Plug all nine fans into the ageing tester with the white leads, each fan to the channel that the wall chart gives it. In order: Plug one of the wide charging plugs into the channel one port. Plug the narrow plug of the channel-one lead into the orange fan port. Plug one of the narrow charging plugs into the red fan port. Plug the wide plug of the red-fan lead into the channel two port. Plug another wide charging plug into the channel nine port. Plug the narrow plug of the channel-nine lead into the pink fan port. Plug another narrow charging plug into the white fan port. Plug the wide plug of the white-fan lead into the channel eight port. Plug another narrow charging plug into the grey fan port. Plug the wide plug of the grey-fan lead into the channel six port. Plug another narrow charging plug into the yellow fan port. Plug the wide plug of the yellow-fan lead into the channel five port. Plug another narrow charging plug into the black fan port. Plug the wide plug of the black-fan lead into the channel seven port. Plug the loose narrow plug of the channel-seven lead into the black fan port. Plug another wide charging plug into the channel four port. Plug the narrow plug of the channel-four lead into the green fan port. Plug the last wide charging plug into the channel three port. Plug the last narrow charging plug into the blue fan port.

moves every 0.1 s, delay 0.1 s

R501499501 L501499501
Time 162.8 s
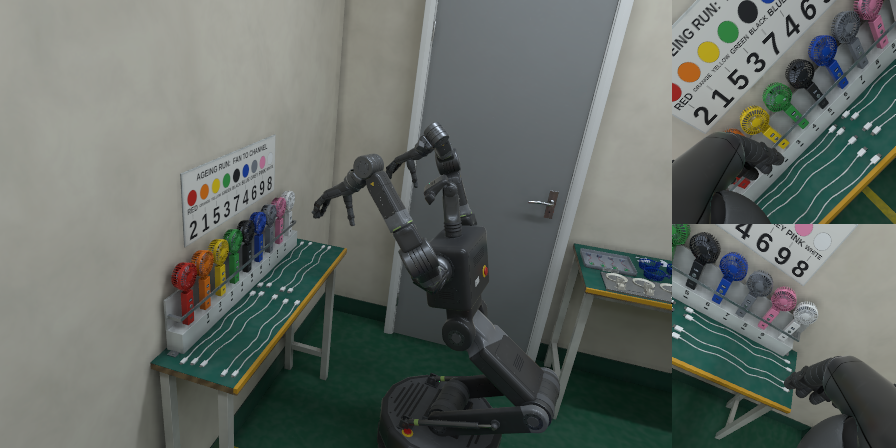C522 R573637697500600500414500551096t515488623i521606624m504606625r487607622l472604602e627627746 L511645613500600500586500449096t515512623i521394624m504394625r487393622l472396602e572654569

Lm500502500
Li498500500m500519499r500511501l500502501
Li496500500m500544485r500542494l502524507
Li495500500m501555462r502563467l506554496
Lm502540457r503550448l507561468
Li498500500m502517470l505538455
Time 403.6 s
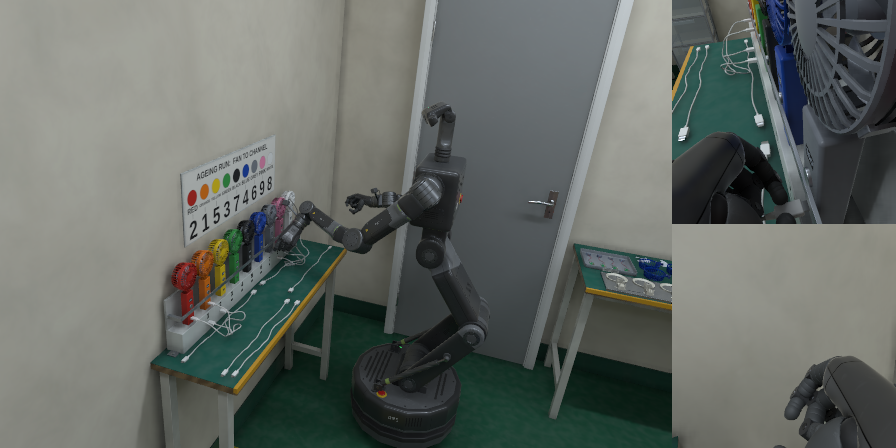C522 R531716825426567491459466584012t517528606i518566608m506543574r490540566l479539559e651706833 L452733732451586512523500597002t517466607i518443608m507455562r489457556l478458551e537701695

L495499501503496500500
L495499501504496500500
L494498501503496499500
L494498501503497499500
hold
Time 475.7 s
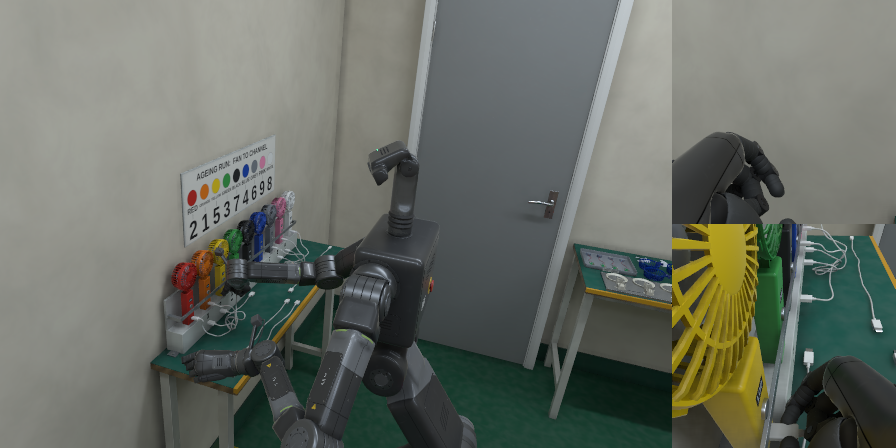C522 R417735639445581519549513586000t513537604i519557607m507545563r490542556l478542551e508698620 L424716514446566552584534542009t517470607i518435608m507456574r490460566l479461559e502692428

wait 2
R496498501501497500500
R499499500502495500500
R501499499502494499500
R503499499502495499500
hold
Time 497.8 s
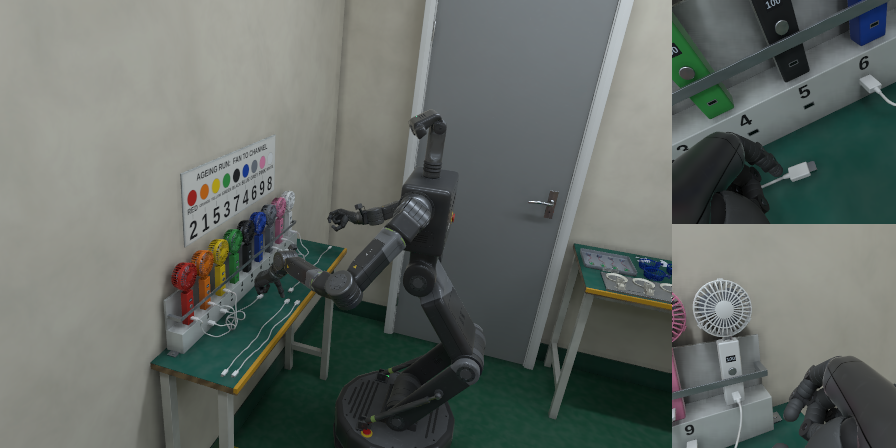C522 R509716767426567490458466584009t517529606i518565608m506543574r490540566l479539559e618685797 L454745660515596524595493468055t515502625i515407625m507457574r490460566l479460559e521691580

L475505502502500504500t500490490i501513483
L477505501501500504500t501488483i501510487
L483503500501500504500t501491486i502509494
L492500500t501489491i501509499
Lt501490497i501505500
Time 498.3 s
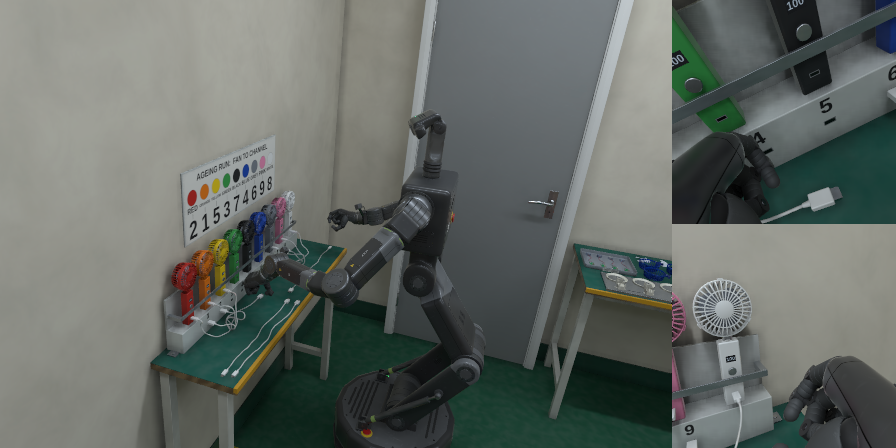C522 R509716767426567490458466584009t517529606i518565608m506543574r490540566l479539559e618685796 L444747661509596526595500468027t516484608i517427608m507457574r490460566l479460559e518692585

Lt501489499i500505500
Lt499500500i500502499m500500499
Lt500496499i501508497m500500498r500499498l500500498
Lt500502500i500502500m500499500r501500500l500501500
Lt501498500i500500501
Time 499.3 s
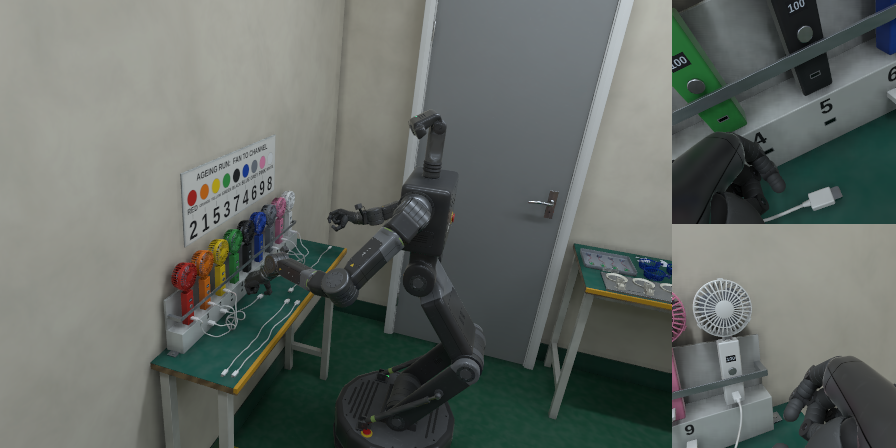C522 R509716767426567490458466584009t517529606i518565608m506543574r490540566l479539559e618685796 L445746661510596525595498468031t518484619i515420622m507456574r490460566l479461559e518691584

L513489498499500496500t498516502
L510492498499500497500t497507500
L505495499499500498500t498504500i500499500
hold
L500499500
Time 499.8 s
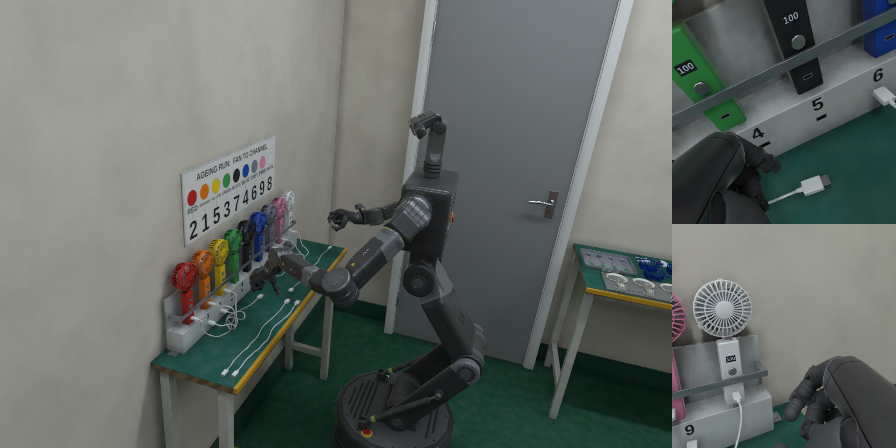C522 R509716767426567490458466584009t517529606i518565608m506543574r490540566l479539559e618685797 L450742660515596524595493468064t515507625i515400625m507456574r490460566l479461559e518689581

hold
hold
L502504504
L504510508
L505517511
L505519511
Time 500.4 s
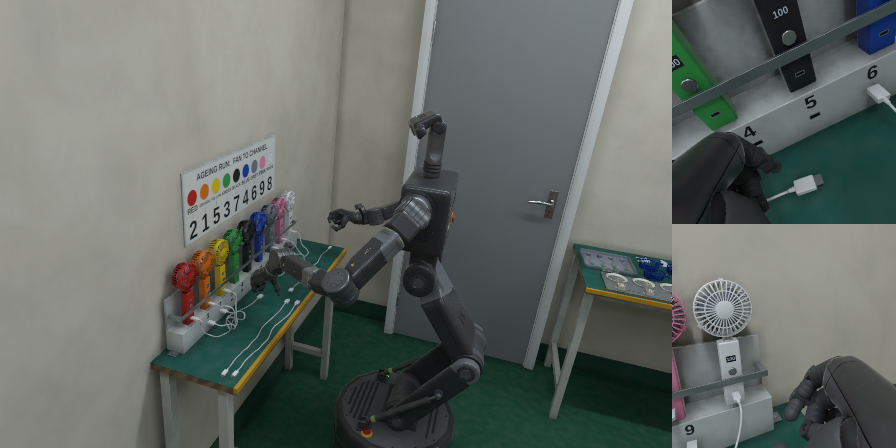C522 R509716767426567490458466584009t517529606i518565608m506543574r490540566l479539559e618685797 L451744662515596523594493468065t515507624i515400625m507456574r490460566l479461559e518690582

L506518508
L506513501
L506500494
L506488490
L502482490
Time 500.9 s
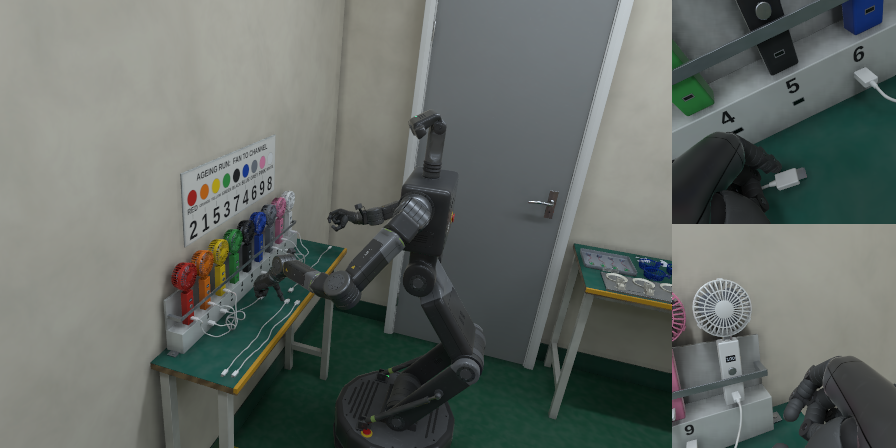C522 R509716767426567490458466584009t517529606i518565608m506543574r490540566l479539559e618685797 L454750663515596524594493468065t515507624i515400625m507456574r490460566l479461559e520693584

L499484492
L498490495
L499496498
hold
hold
L500499500
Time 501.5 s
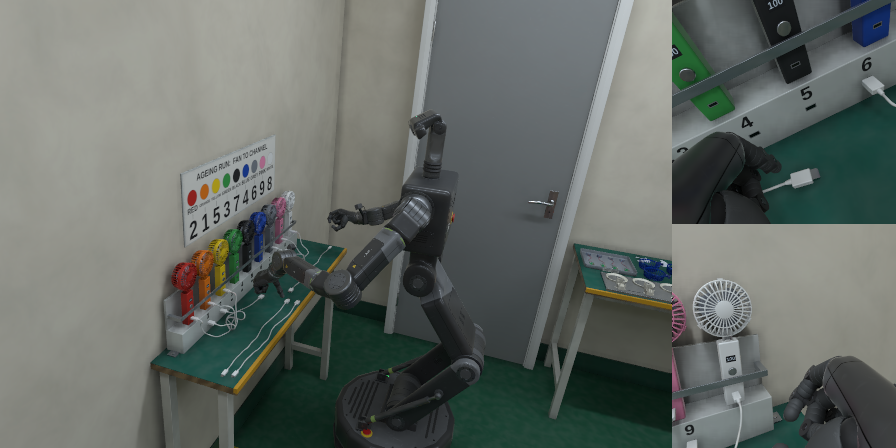C522 R509716767426567490458466584009t517529606i518565608m506543574r490540566l479539559e618685797 L454745660515596524594493468065t515507624i515400625m507456574r490460566l479461559e520691580

L498499500t500494500i500503500
L494500500501500501500t500489500i500509500
L487502500501500503500t500489497i500508499
L480504501501500504500t500490492i500505498
L479505501501500505500t500489485i500507490
L483504500501500504500t501490485i501511482
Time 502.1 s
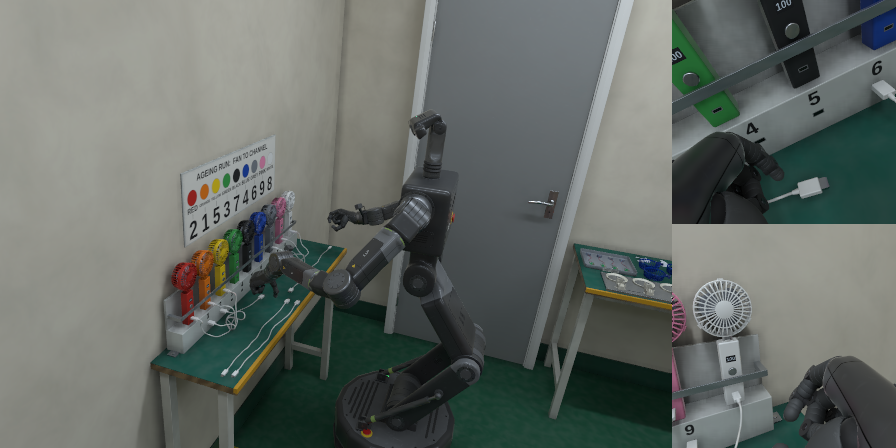C522 R509716767426567490458466584009t517529606i518565608m506543574r490540566l479539559e618685797 L449746660512596525595496468046t515494622i515410625m507456574r490460566l479461559e519691582

L490502500t501489490i501510484
Lt501488495i501509491
Lt501493498i502511498
Li501511500
Li500505500
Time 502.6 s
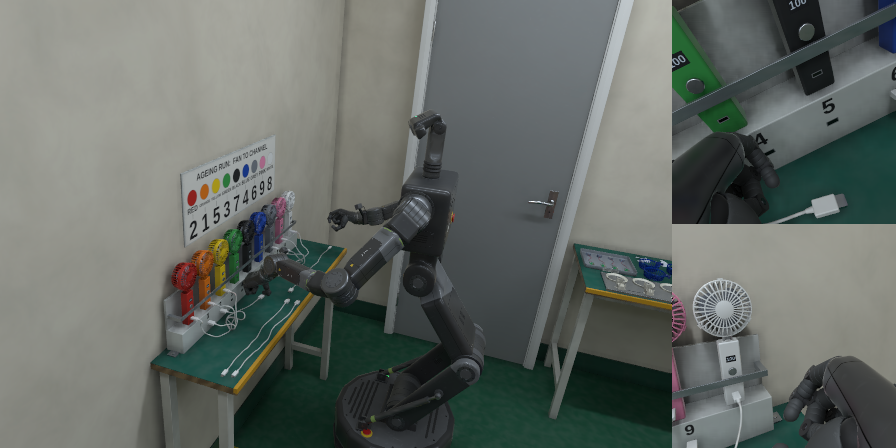C522 R509716767426567490458466584009t517529606i518565608m506543574r490540566l479539559e618685797 L444747661509596525595500468020t517477606i517427607m507456574r490460566l479461559e518692585

L500499499i500503500
Li500501500
Lt500497500
hold
L500502503501502500500i501504499m500501499r500500499
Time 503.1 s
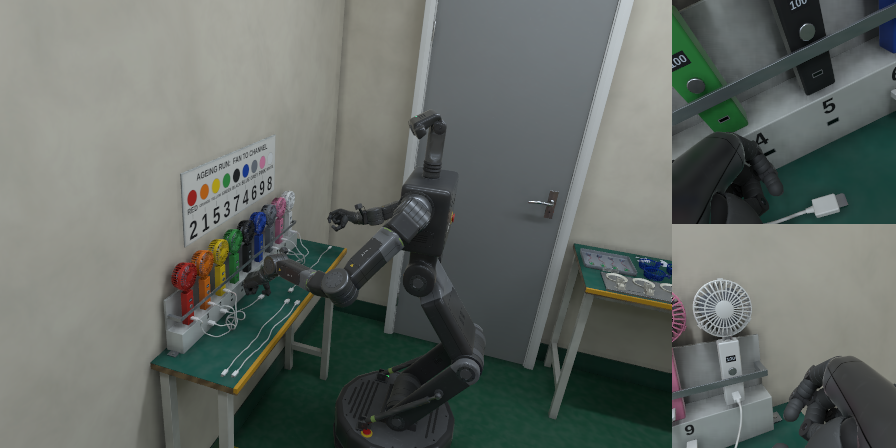C522 R509716767426567490458466584009t517529606i518565608m506543574r490540566l479539559e618685797 L444747660509596525595500468015t517475606i517434608m507456574r490460566l479461559e518692585

L500506506501505500500i500501500m500501500r500500499
L501511511500509500500t500498499i500502499
L501514515500511500500t500499500i499498500r500500501
L501513513500509500500i500498501
L501511508500506501500
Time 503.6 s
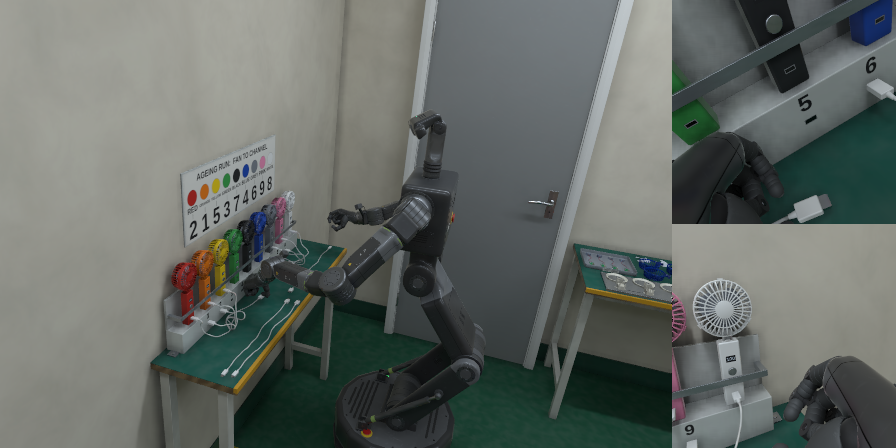C522 R509716767426567490458466584009t517529606i518565608m506543574r490540566l479539559e618685797 L444752665512596525590500456011t517472606i518435607m507457574r490460566l479461559e516692588

L501509503
L502509502500501500500
L501509502
L501508501
L501505501
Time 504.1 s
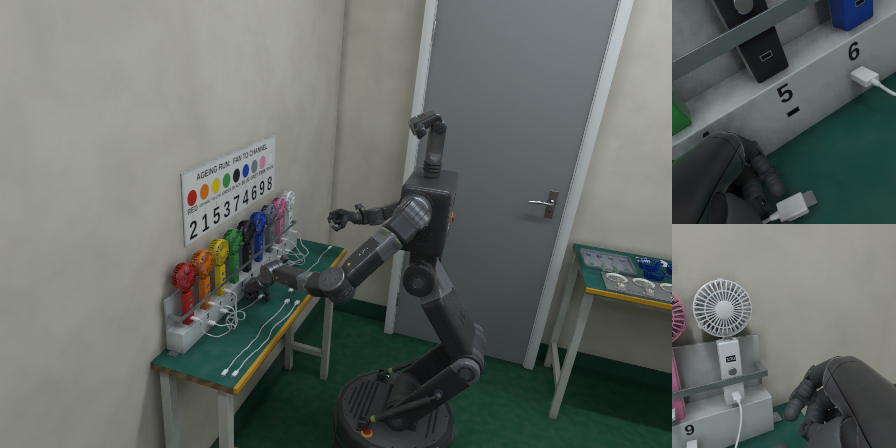C522 R509716767426567490458466584009t517529606i518565608m506543574r490540566l479539559e618685797 L444757667513596524588500453012t517472606i518434608m507457574r490460566l479461559e516694592

hold
hold
Lt500496501i500505500
hold
Li500505500
Lt501497500i501505500
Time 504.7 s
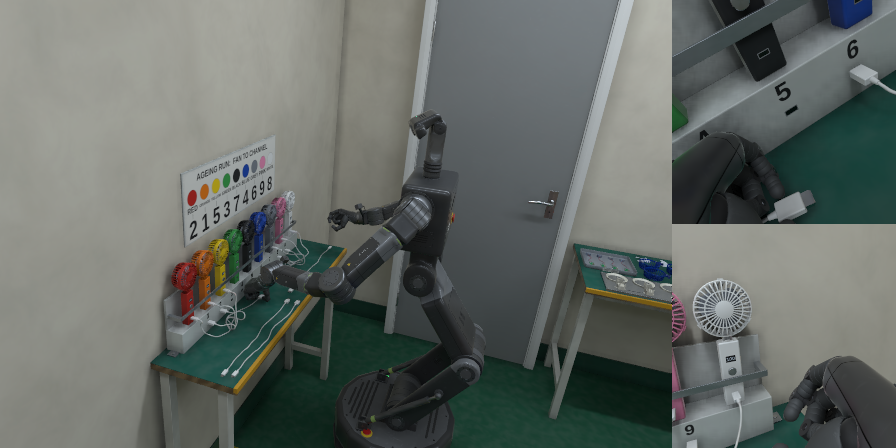C522 R510716767426567490458466584009t517529606i518565608m506543574r490540566l479539559e618685797 L444757667513596524588500453008t517470606i518437608m507457574r490460566l479461559e516694592

Lt500497500i500505500
Lt500499500i500501500
Lt500499499i500502499r500500499
Lt500496498i501504497m500500497r500500497l501499498
Lt500495498i501506497
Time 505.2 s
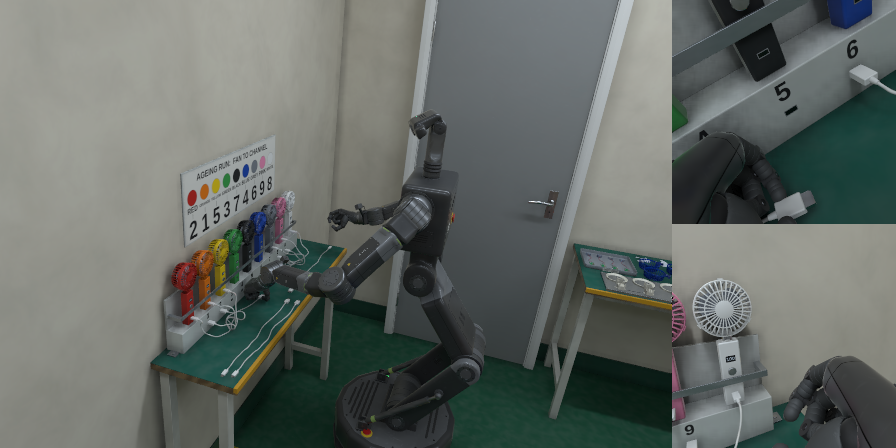C522 R510716767426567490458466584009t517529606i518565608m506543574r490540566l479539559e618685797 L444757667513596524588500453005t518468606i518441608m507457574r490460566l479461559e516695592

Lt500495498m500500497r500500497l501500497
L500499499t500494498i501508497m500500497r500500497l500500497
L500494499m500500497r500500497e498495496
L501489500m500500497r500500497l500500498
L502484500t500496498i501506497m500500497r500500497l500499498
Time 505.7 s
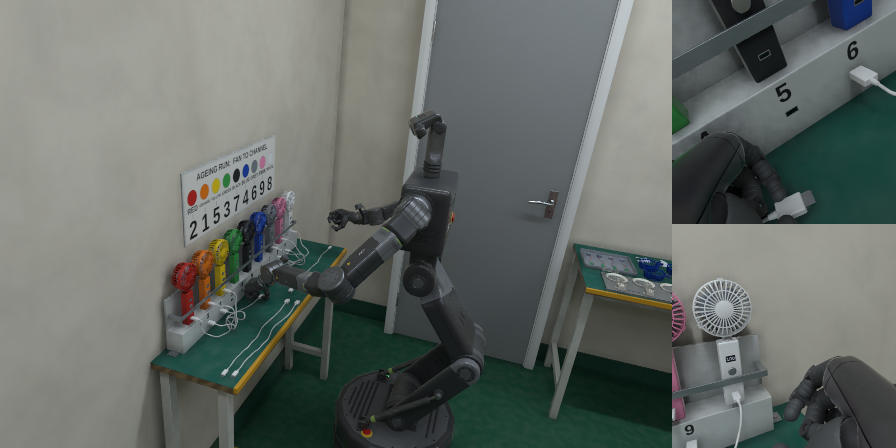C522 R509716767426567490458466584009t517529606i518565608m506543574r490540566l479539559e618685797 L444756667513596524588500453004t518468606i518441608m507457569r490460561l479461555e515694592

L505485500501496500500t500498499i501504498m500500497l500499498
L507488500502491501500m500499498r500499498
L509492501503486501500l500499499
L510492501504483502500r499498500l500499500
L511492502504481502500
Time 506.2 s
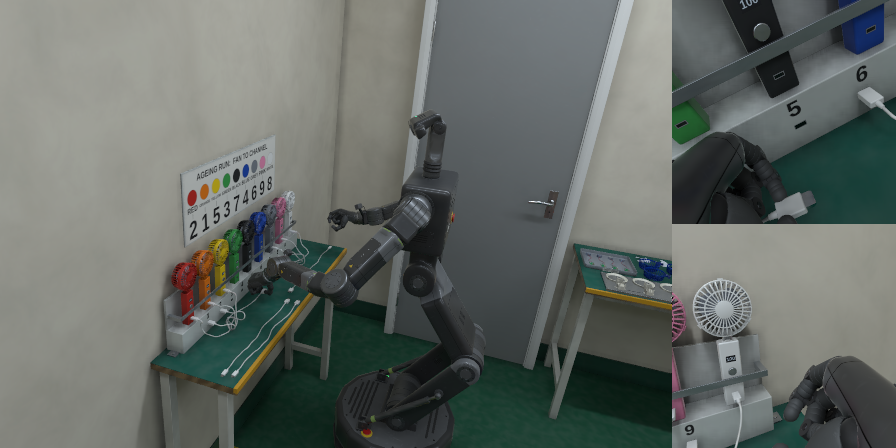C522 R509716767426567490458466584009t517529606i518565608m506543574r490540566l479539559e618685797 L447750668508596528594502466004t518468607i518441609m507456565r490459558l478459552e518694588

L510493504504481502500
L508495505504480502500t500497498i501505497
L506497504504480502500i501506497m500500499r500499499l500500499
L504498504504480503500t500496497i501507496m500499498r500499498
L503499504504481503500t500495497
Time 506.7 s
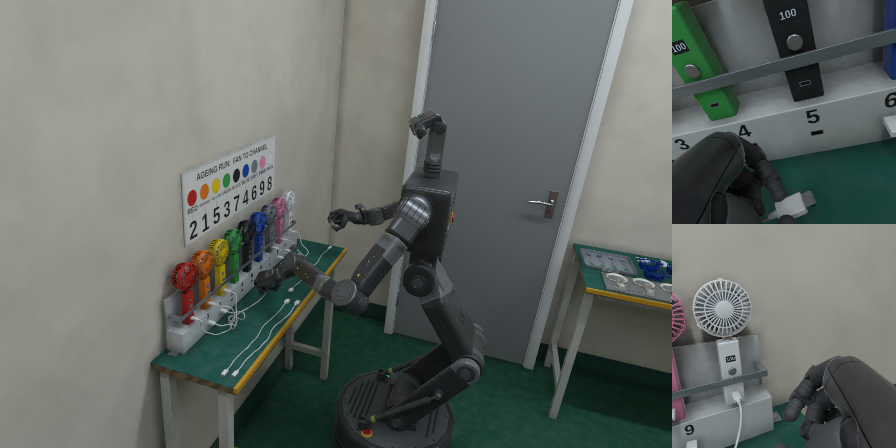C522 R509716767426567490458466584009t517529606i518565608m506543574r490540566l479539559e618685797 L451748670494593535600507500004t518467606i518441608m507456565r490457558l478459552e526703589

L503500503504481502500i501508496l500500499
L503500503504481502500r500500499
L503499504504480502500i501507496m500500499e511514521
L503499505504480502500
L503499505504481502500i502508495
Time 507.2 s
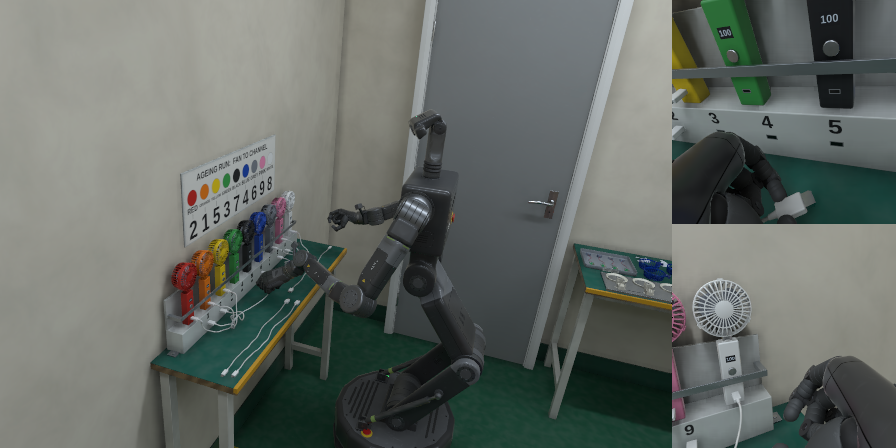C522 R510716767426567490458466584009t517529606i518565608m506543574r490540566l479539559e618685797 L451747672477590537594510534005t518467606i518441608m507455563r490457556l478459551e534712598

L502501505503481502500
L502500505503481502500
L501500505504480502500i501507496
L501500504504480502500t500496498
L501501504504480502500t500497498i500506497e498501523
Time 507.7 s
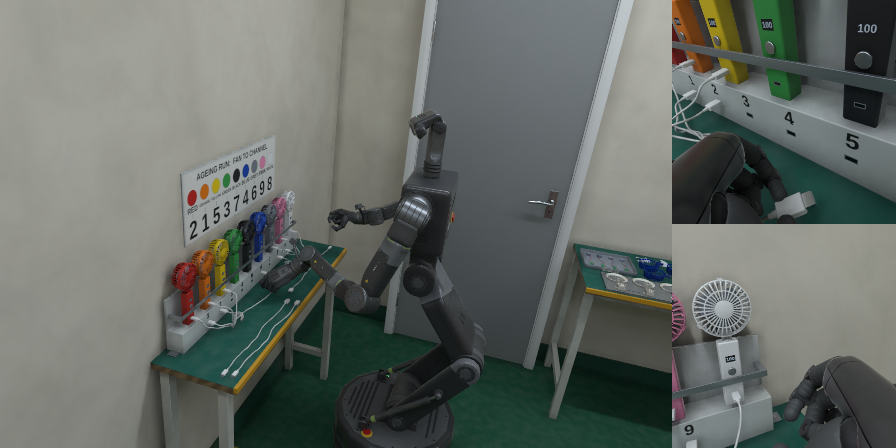C522 R510716767426567490458466584009t517529606i518565608m506543574r490540566l479539559e618685797 L452747674462587533577509563004t518467606i519441608m507455562r490457556l478459551e539717612

L500500505504481503500e492498520
L499500505503481503500t500499499i501505498m500500501e494498523
L499502505504481502500m500501502r500500501l501500501e498499529
L497502507504481502500m500501503e497497533
L491504510504482502500r500501502l501500502
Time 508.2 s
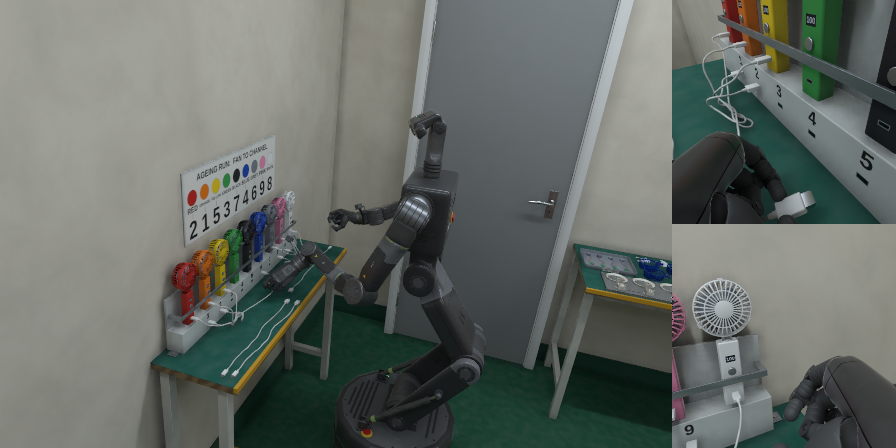C522 R509716767426567490458466584009t517529606i518565608m506543574r490540566l479539559e618685797 L451748676449583524551507586004t518467606i518441609m507456564r490457557l478459552e538717624

L483506514503483501500
L479508514503486501500
L482506511502490501500t500498499i501505497e480482524
L488504506501494501500t500497499i501506497m500500499r500499499l500500499e482486512
Lt500496498i501507496m500499498r500499498
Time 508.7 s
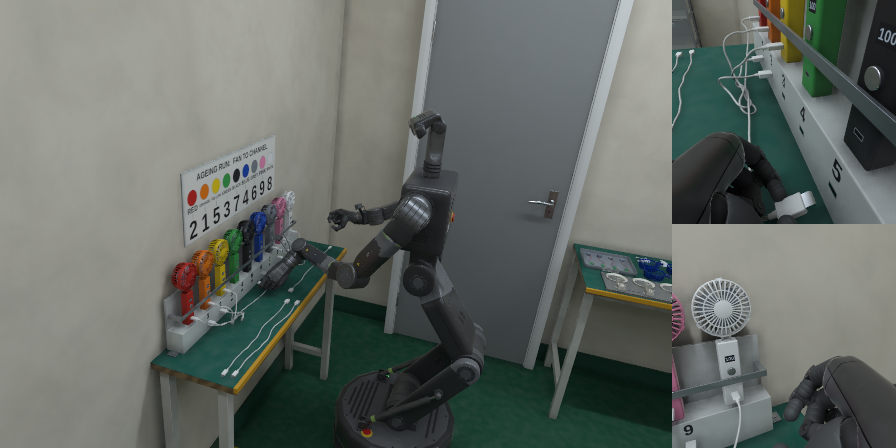C522 R509716767426567490458466584009t517529606i518565608m506543574r490540566l479539559e618685797 L443751683442580514528503596004t517467606i518441608m507456566r490458559l478459553e531711641

Lt500499499i501505497
L500499499m499500500
Lm500501501r500500501
Lm500501502l501500501
hold
hold
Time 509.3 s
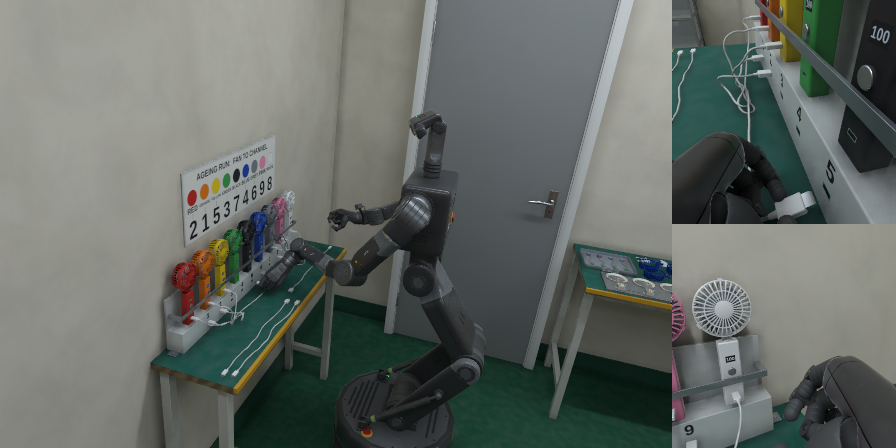C522 R509716767426567490458466584009t517529606i518565608m506543574r490540566l479539559e618685797 L442752683442580514527503596004t518468606i518441608m506456565r490458558l479459553e529709642

hold
L500499498
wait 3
L497500500501500499500
L494499500502500499500i500504498m500500501r500501501l500501501e493495499
L493499500t500500499e490494497
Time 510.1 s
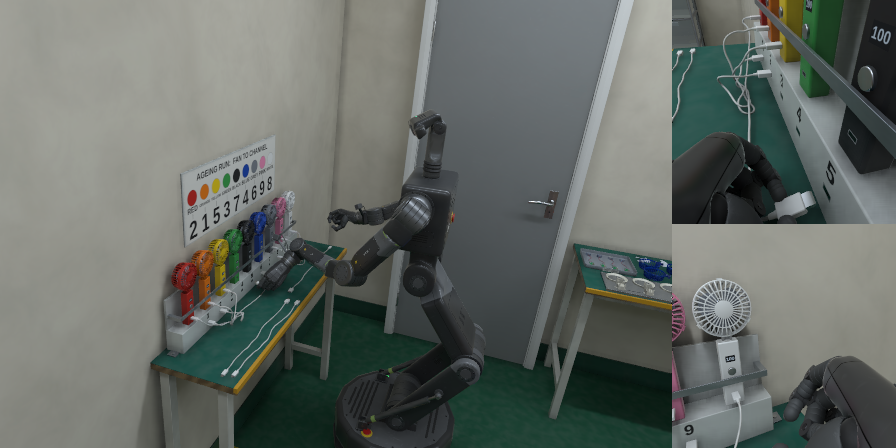C522 R509716767426567490458466584009t517529606i518565608m506543574r490540566l479539559e618685797 L442752683442581514528503596004t518468606i518441608m506456566r490458558l479459553e529709642

L494499499501500500500m500500502r500501501e492494497
Lr500500501
Lt500499500l501500501
hold
hold
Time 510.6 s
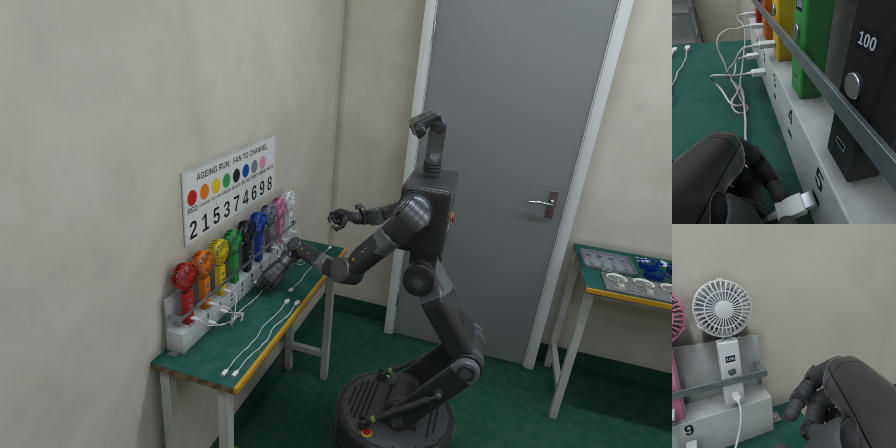C522 R509716767426567490458466584009t517529606i518565608m506543574r490540566l479539559e618685796 L439752683443580515528501596005t518468606i518441608m506456568r490458560l479460554e526707641

hold
L499499499
L498499500
hold
L499499500
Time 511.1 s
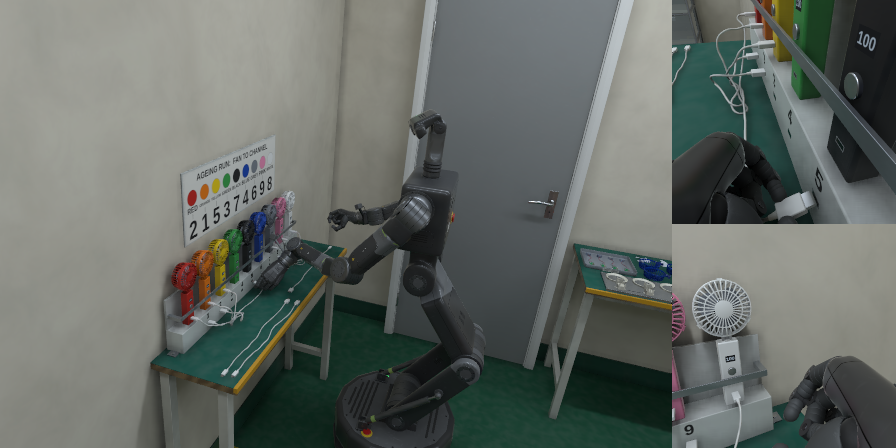C522 R509716767426567490458466584009t517529606i518565608m506543574r490540566l479539559e618685796 L439751683443580515528501596005t518468607i518441608m506456568r490458560l479460555e525707642

L499497500
L500494499
L500492499
L500492499
hold
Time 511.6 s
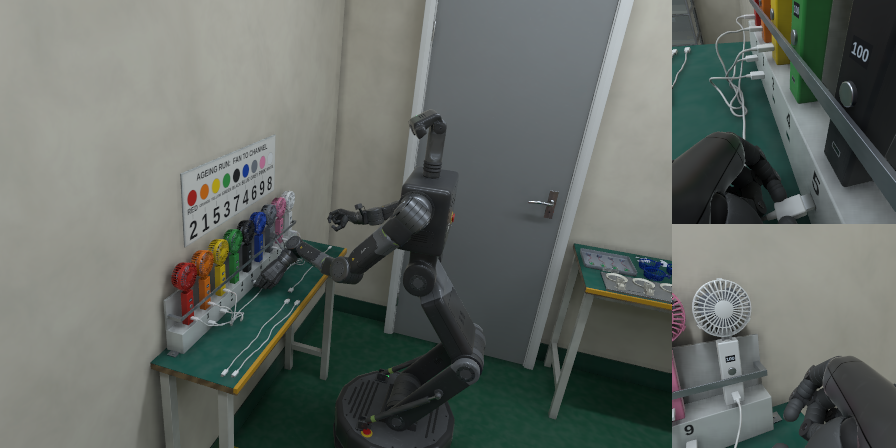C522 R509716767426567490458466584009t517529606i518565608m506543574r490540566l479539559e618685796 L439750683443581516528501596005t518468607i518441608m506456568r490458560l479460555e525707642

L500498499
L500500499
hold
hold
hold
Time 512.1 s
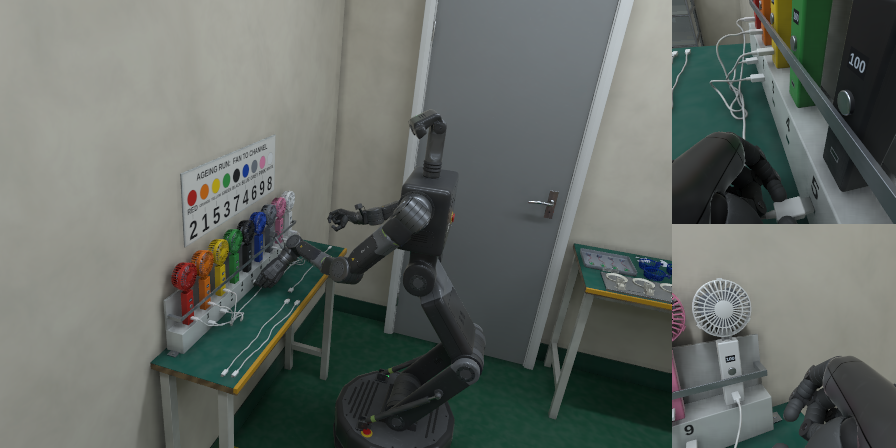C522 R509716767426567490458466584009t517529606i518565608m506543574r490540566l479539559e618685796 L439749683443580515528501596005t518468607i518441608m506456568r490458560l479460555e525706642

Lt500496498i501505497
Lt501493496i502508495m500500499r500500499l500500499
L499499500501499499500t501492496i502510495m500500497r500499498l500499498
L497499500503498499500t501491496r500499497
L496499501503498499500t501490496i502512494m500500497l500499498
L495499501503498499500t501488494i502514492m500499498r499499498
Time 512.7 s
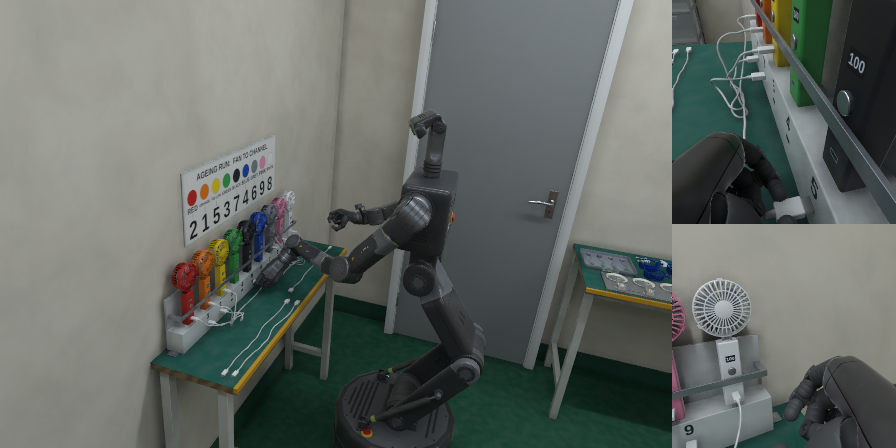C522 R509716767426567490458466584009t517529606i518565608m506543574r490540566l479539559e618685796 L438749683443581516526499596004t517468606i518441608m506456565r490458558l479459553e525706642

L495498502503498500500t502486493i503515491
L494498502503498500500t503485492i500516489m500499499l500500499e493494501
Lt505483491i498518488r500500499
L497499500501499499500t506481490i503520486
Lt506481489
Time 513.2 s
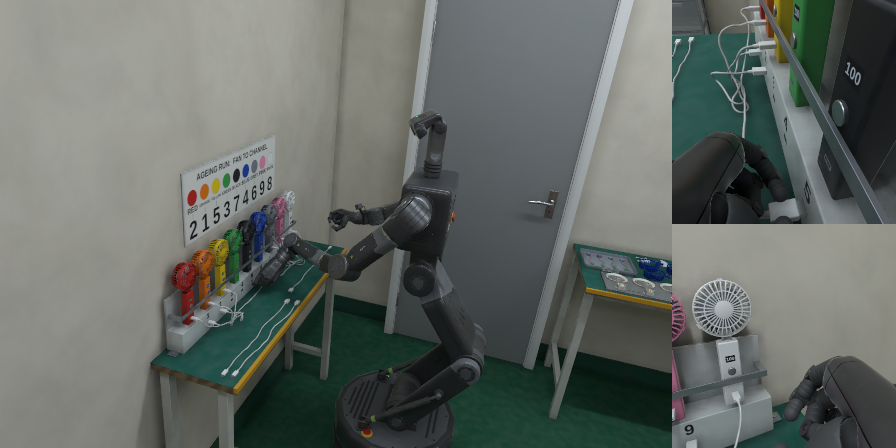C522 R510716767426566490458466584009t517529606i518565608m506543574r490540566l479539559e618685796 L437749684443581517523495597004t515467606i518441609m506455563r489457556l478458551e523704643

hold
hold
L496499500
L495499500500499501500
L494499501
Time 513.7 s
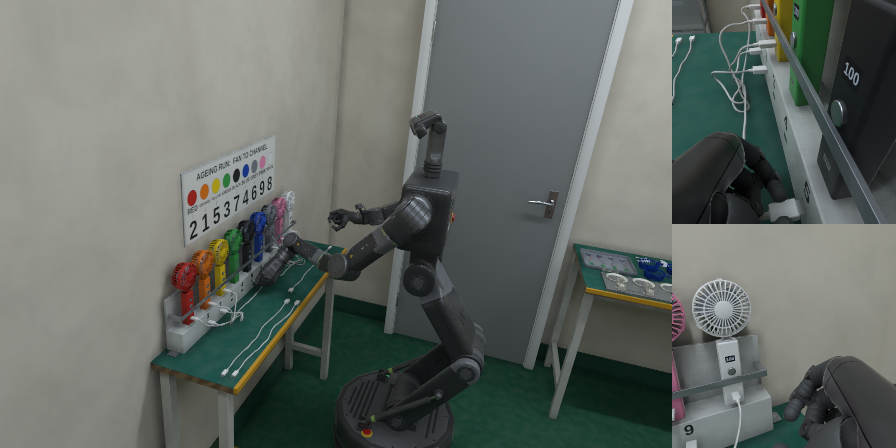C522 R510716767426566490458466584009t517529606i518565608m506543574r490540566l479539559e618685796 L437749684444581517523495597004t515467607i518441609m506455563r490457556l478458551e523704643

L492498501499499501500e492492504
L491498502499499500500e490490504
L491498502e491490504
L492498502
hold
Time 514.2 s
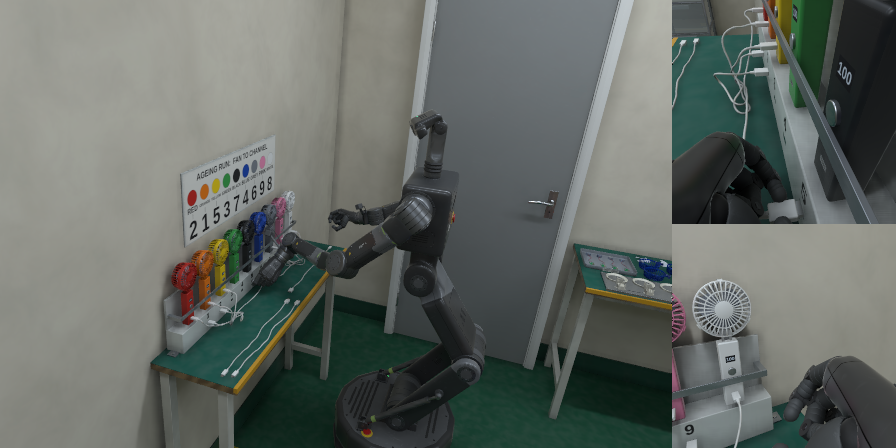C522 R510716767426566490458466584009t517529606i518565608m506543574r490540566l479539559e618685796 L436749684443581515520496598004t514467606i518441609m506455563r490457556l478458551e521702644

hold
L491498502500500501500
L492498502t508481489e493492504
L493498502499500501500e492491503
L492497502499500501500e492491504
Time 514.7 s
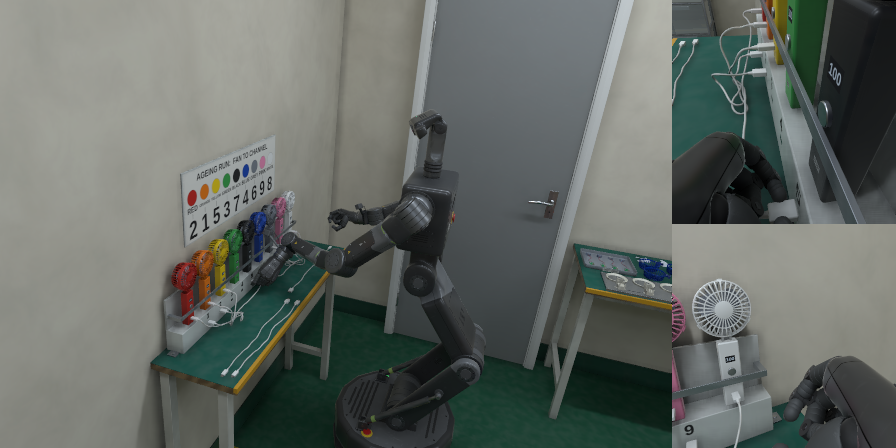C522 R510716767426566490458466584009t517529606i518565608m506543574r490540566l479539559e618685796 L435749684443581514520497598004t514467606i518441609m506455563r490457556l478458551e520701645

hold
Lt506481489
hold
hold
L495498500499502501500
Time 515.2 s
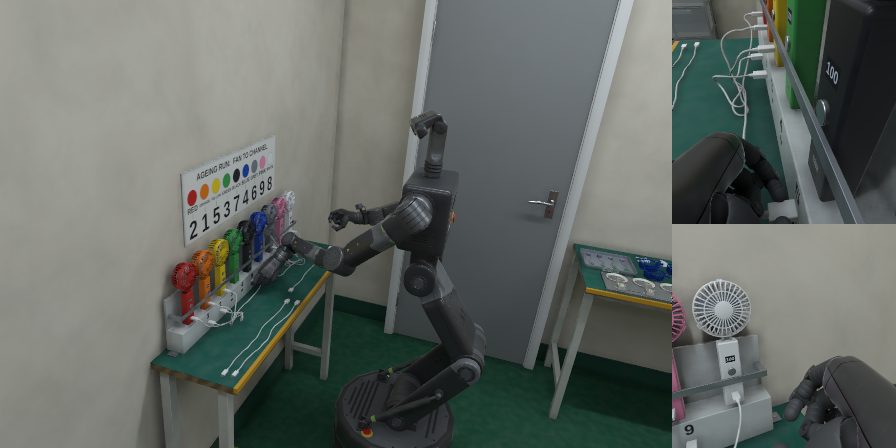C522 R510716767426566490458466584009t517529606i518565608m506543574r490540566l479539559e618685796 L435749684443581513520498598004t514467606i518440609m506455563r490457556l478458551e518699645

L498498499499503501500
L501499498498504501500
L503499498498504501500
hold
L501499499t504485491i504517489m500500499
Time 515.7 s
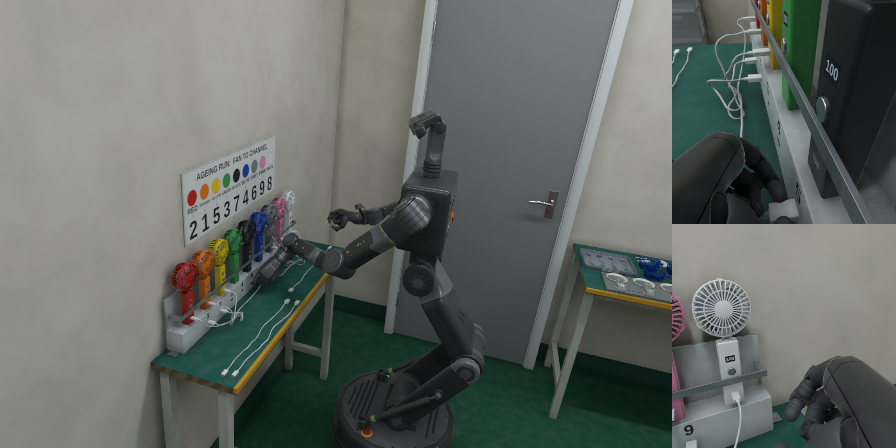C522 R509716767426567490458466584009t517529606i518565608m506543574r490540566l479539559e618685796 L436749684442580514525501597004t515467607i518441609m506455563r490457556l478458551e519701642

Lt503488493i503513492r500499499l500499499
Lt502491495i502511494
L500499499
Lt502489494i501512493l501500501
Lt502491495i502511494
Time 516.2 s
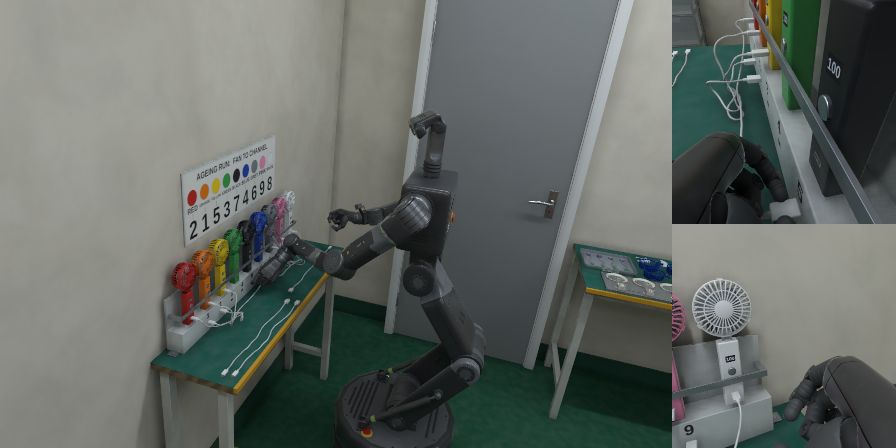C522 R509716767426567490458466584009t517529606i518565608m506543574r490540566l479539559e618685796 L436749684442580514525501597004t516467607i518441609m507455562r490456555l478458550e519701642

Rt500498500i499501500 Lt501495498i500506497l500501500
Lt499500500i499501500l500500499
Lt500501500i500499500
Ri500501500 Lt500502500i500498500
Lt500503500i499498500
Lt500503500i499497500
